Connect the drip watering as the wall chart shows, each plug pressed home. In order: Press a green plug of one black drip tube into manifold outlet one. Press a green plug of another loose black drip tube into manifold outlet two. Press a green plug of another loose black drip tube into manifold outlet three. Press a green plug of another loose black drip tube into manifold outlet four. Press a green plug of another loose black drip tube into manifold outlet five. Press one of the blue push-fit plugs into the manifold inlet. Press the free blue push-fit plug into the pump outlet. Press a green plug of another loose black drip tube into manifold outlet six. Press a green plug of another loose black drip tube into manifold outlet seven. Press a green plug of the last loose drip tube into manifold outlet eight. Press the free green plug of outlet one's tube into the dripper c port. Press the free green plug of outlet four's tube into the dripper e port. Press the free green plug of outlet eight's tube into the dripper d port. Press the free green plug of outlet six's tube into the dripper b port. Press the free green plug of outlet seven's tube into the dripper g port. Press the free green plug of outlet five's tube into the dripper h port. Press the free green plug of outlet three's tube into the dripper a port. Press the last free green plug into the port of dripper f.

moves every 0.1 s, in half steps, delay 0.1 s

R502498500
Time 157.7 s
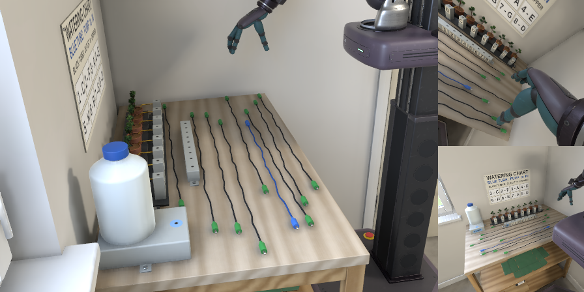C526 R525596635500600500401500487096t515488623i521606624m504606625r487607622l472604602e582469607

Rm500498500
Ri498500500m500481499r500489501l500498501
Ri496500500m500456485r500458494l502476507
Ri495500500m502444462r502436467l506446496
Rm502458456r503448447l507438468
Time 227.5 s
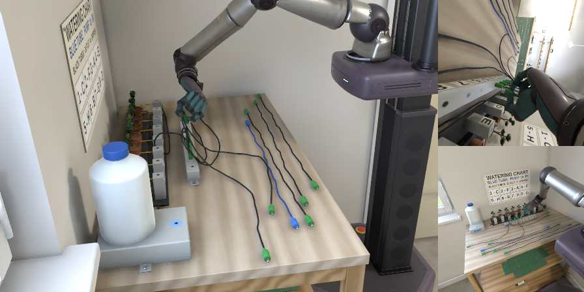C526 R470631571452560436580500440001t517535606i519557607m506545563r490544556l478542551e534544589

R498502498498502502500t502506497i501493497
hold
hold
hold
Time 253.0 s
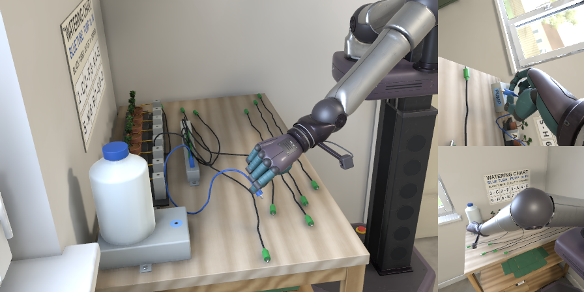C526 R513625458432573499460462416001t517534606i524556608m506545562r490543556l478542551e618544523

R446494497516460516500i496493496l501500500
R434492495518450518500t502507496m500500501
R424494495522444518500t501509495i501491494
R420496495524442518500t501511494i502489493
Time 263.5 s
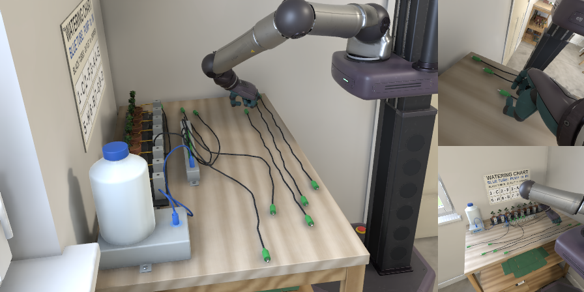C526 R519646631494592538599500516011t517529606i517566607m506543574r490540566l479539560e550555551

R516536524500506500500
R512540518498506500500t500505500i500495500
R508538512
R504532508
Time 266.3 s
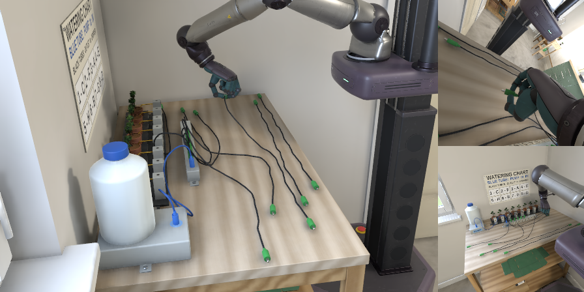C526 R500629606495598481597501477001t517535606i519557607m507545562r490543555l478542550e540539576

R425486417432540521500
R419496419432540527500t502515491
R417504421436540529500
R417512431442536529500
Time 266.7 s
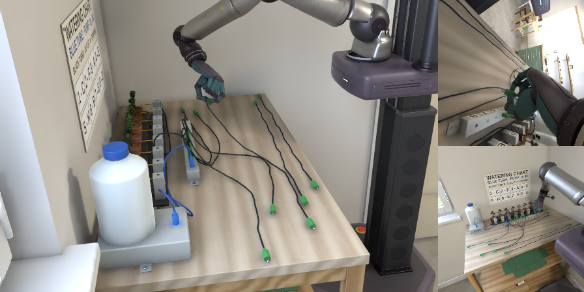C526 R485627590474581448589500455001t517535606i519557607m507545562r490543555l478542551e537538588

R421520441452532526500
R434524457464524522500
R450522469476518518500
R468516482486512512500
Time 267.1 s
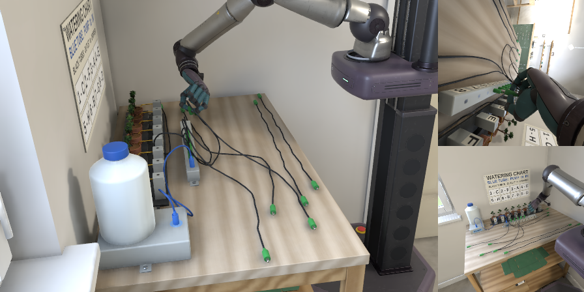C526 R472630581455563437581500442001t517535606i519557607m507545562r490543555l478542551e534543594

R482510492492508508500
R492506498t502511494i502489494l501500500
R496504500t501507497i500494497m500500499
R500502500498500500500t501506497
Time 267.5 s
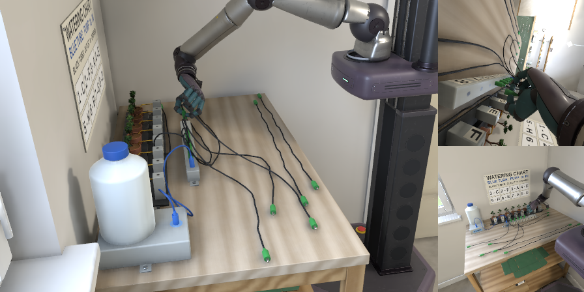C526 R469631579451559436579500439001t517535606i522557608m507545562r490543555l478542551e533545595

Rt502506497
Rm500500501
R502498500
hold
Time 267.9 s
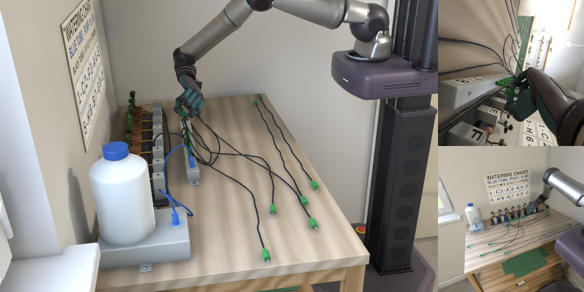C526 R469632579451559436579500439002t518534606i518557608m507545562r490543555l478542551e533545596

hold
hold
hold
R502498500
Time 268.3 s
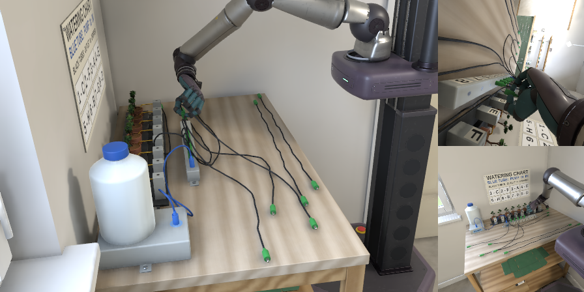C526 R469632579451559436579500439002t518534606i518557608m507545563r490543555l478542551e533545596

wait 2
R504506500490500508500
R508514498480500514500
R510522500472500520500
R508524500470502522500
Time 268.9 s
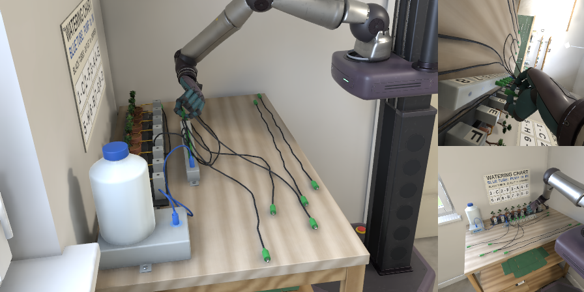C526 R469633578448551432579500439002t518534606i518557608m507545563r490543555l478542551e532548598

R508528500474502518500
R506528500480500514500
R504522500488500508500
R504516500
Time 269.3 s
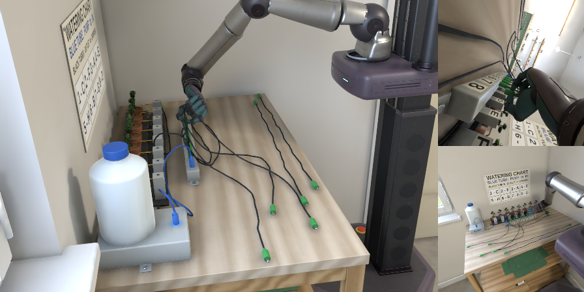C526 R470637578443535426579499439002t518534606i518557608m507545563r490543555l478542551e530554603

R502508500498500502500
R502506500
R502506500
R502508502
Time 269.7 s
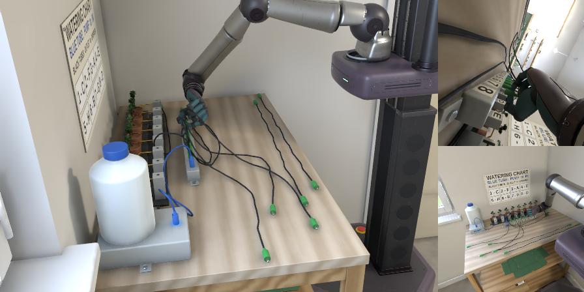C526 R470639578442533425579499439002t518534606i518557608m507545563r490543555l478542551e530555603

R500510504
R500512506t501507497i502493496
Rt501509496i502491495
Rt501511495i502489494
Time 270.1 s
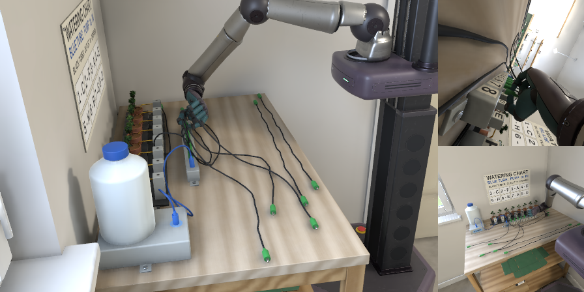C526 R470640578443533425579499439002t518534606i519558607m507545563r490543555l478542551e529557604

R500508502t502512494i502488493
Rt503513493i503486492
Rt503515492i503485491
hold
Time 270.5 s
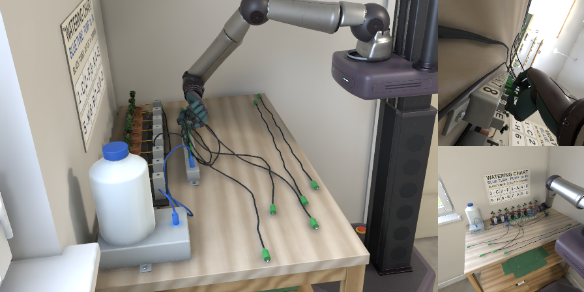C526 R470640578443533425579499439001t517535605i518558607m507545563r490543555l478542551e529557604

Rt503514493
hold
Rt503515492i503483490
R498512504502504498500t504522486i505478484r500500501
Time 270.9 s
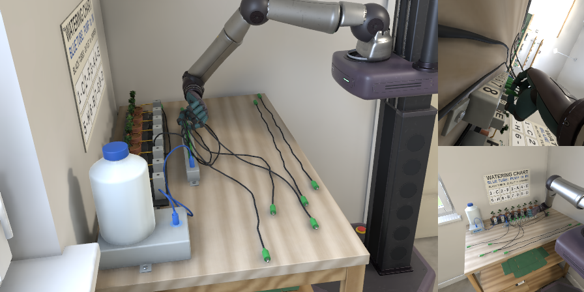C526 R470640578443533425579499439001t517536605i519558607m507545563r490543555l478542551e529557604

R496520506504508498500t504523485i505477483
R496526508506516496500t505524485i506476483
R498530510506526496500i506476482
R498530510506538496500t504523485
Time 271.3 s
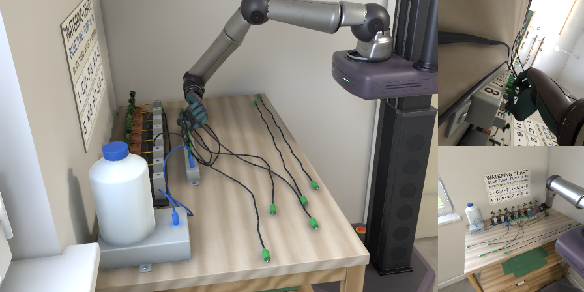C526 R469641578439535429575499434000t517537605i518559607m507545563r490543556l478542551e530555603

R500532512504546498500i506475482r500500499
R500530512504538498500
hold
R498522510502510500500
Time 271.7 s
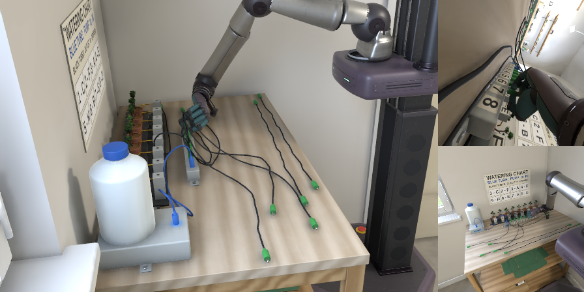C526 R469643579425537445558499419000t514538604i518560608m507545563r490543556l478542551e531550601

hold
hold
hold
R504504498t506518488i505477485
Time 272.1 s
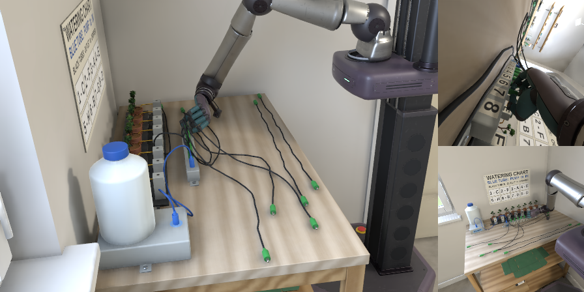C526 R469643579424537447557498418000t513538604i518560608m507545563r490543556l478542551e531549601

R510490490t503508496i502489495
R510488488t500499500i500500501
Rt499498499i500503500
R508492494t499497499i500506500
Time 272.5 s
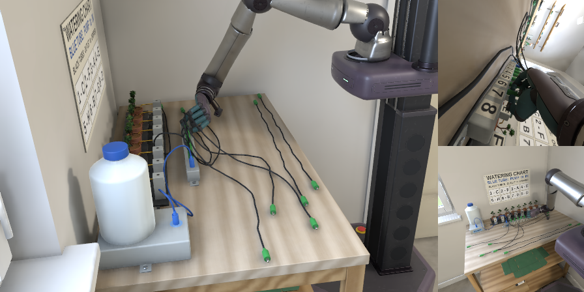C526 R469643579423538448556499417002t514535605i518559608m507545563r490543556l478542551e532547600

R512494498t500494501i499506499m500499504r500498504l500499503
R520494506t502494502m500498507
R526494514t503495501m500498507r500498507l501498506
R532488522t503497500m500500506r500500504l500499503
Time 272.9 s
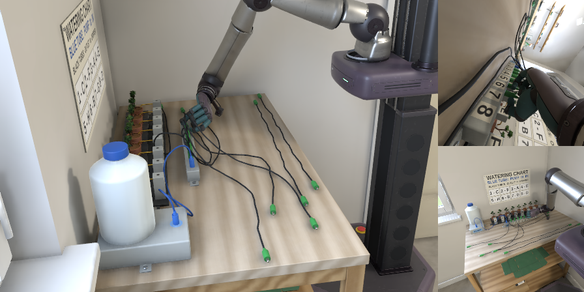C526 R471642579423537448556499417011t515529607i517566607m507543568r490541559l478541553e532545600

R530482522t502500500m500500505r500500504l500500503
R522484516t500501500r500500502l500500502
R512490508r500500502
Ri500499500r500500502
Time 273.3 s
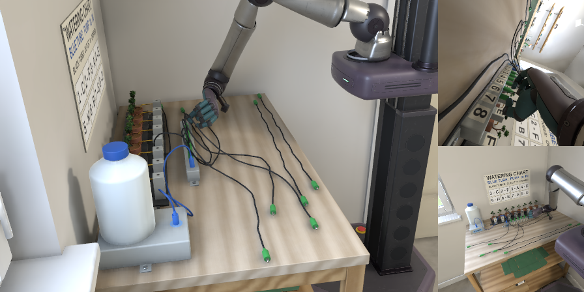C526 R476639582423537448556499417012t517528606i517566607m507543574r490541564l478540558e533542600

Rl501500501
Rr500499501
R504496502r500499501
R514478504504496496500l500499501
R526456510508490490500
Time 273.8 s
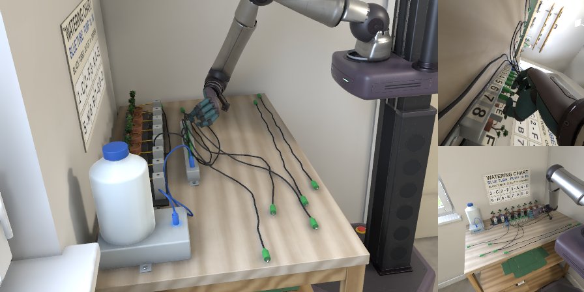C526 R476639582423537448556499417011t517528606i517565607m507543574r490540566l479540559e534541600

R542444524520478478500
R556448541532468464500
R565460555542460456500
R567472563548456454500
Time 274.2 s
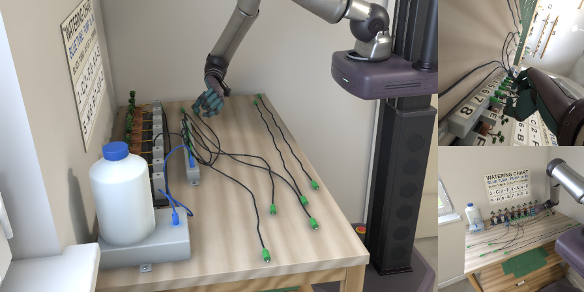C526 R484631586438555444567500426011t517528606i517565607m507543574r490540566l479539560e539532596

R567484569552454457500
R567492573554454461500
R567498577556456465500
R567504581560456467500e503522440
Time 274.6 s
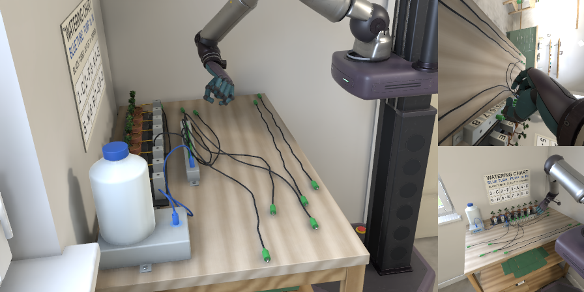C526 R497629599470583453585501447011t517528606i517565607m507543574r490540566l479539560e540531589

R567512585562456471500
R569518589564454475500
R569522595564454481500
R569526601566454485500
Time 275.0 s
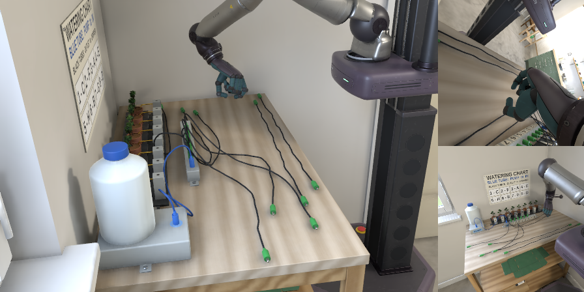C526 R510632615494598482596500471011t517528606i517565607m507543574r490540566l479539560e541535577

R569534611566456489500
R567542619566456493500e515576410
R561544619558462497500e509594420
R551544611548468500500e505592438
